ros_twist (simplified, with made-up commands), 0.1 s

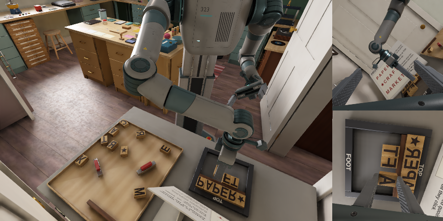R 607 1 906, 0 -1 -100, 89 -46 0, 44. L 360 130 1059, 83 -54 15, -32 -67 -67, 128. Base. Camera 968 -223 1530, -75 1 -66, 0 100 2

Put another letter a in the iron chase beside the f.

right_twist: {linear: {x: -0.004, y: 0.003, z: -0.001}, angular: {x: -0.03, y: 0.02, z: 0.04}}
right_gripper: {position: 0.034}
left_twist: {linear: {x: 0.000, y: 0.000, z: 0.000}, angular: {x: 0.00, y: 0.00, z: 0.00}}
left_gripper: {position: 0.128}
cmd_vel: {linear: {x: 0.000, y: 0.000}, angular: {z: 0.00}}
